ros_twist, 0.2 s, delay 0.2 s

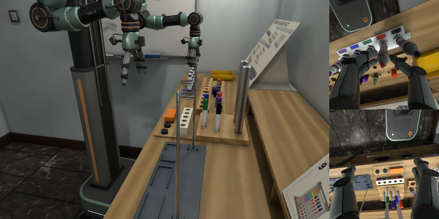R 243 -241 998, 0 0 -100, 0 100 0, 126, tips 0 -75 146, 12 74 147, -12 74 147. L 357 297 931, 0 0 -100, 31 95 0, 28, tips 0 23 146, 12 -22 147, -12 -23 147. Base. Camera 582 -932 1201, -29 87 -41, 95 31 -2

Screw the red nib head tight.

right_twist: {linear: {x: 0.000, y: 0.000, z: 0.000}, angular: {x: 0.00, y: 0.00, z: 0.00}}
right_gripper: {position: 0.126}
right_thumb: {thumb_x: 0.000, thumb_y: 0.000, thumb_z: 0.000}
right_index: {index_x: 0.000, index_y: 0.000, index_z: 0.000}
right_middle: {middle_x: 0.000, middle_y: 0.000, middle_z: 0.000}
left_twist: {linear: {x: -0.003, y: -0.001, z: 0.001}, angular: {x: 0.00, y: 0.00, z: 2.16}}
left_gripper: {position: 0.030}
left_thumb: {thumb_x: 0.000, thumb_y: 0.000, thumb_z: 0.000}
left_index: {index_x: 0.000, index_y: 0.000, index_z: 0.000}
left_middle: {middle_x: 0.000, middle_y: 0.000, middle_z: 0.000}
cmd_vel: {linear: {x: 0.000, y: 0.000}, angular: {z: 0.00}}
